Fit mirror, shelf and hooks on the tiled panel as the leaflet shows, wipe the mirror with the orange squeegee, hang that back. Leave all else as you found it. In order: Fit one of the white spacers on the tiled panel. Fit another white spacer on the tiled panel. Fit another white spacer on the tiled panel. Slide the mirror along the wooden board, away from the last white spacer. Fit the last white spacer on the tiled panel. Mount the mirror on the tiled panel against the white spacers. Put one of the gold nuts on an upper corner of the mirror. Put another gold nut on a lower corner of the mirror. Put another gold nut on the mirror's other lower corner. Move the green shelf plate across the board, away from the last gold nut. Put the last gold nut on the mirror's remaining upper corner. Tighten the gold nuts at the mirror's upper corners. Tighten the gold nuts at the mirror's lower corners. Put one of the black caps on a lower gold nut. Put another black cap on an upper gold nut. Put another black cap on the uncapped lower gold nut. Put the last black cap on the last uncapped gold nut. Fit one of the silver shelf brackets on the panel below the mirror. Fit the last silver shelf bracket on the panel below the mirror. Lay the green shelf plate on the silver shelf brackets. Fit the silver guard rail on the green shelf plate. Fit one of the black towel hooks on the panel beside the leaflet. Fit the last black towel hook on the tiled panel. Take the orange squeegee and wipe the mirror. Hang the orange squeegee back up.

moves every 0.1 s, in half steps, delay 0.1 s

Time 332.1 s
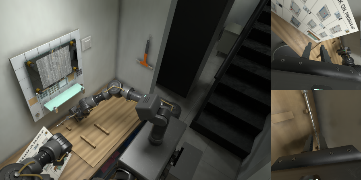C545 R412814483447576538438435544020e497724475 L425761374471591531486464592030e425668304

R489514509
R493510505
hold
hold
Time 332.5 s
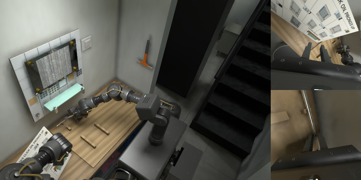C545 R410818485447576538438435544020e496729473 L425761374471591531486464592030e425668304

R500500500
R500500502500500500480
hold
hold
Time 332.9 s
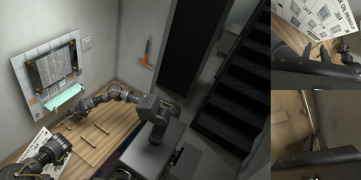C545 R410818485447576538438435544013e496730473 L425761374471591531486464592030e425668304

hold
hold
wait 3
R500482500
R503464496
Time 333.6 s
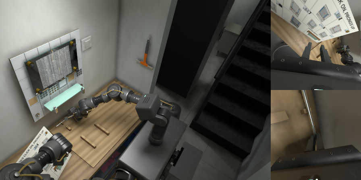C545 R410818485447576538438435544007e496730473 L425761374471591531486464592030e425668304

R516442484
R534430470
R551426454
R562426444
